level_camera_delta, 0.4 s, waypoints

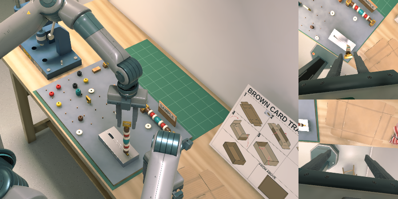R 97 1207 714, 0 100 0, 55 0 -84, 128. L -12 1263 1040, 0 100 0, 99 0 -13, 40. Base. Camera 1480, 4 74 68, 100 -5 0

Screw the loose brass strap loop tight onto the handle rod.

R500500500 L501500500500497500460 B500500500
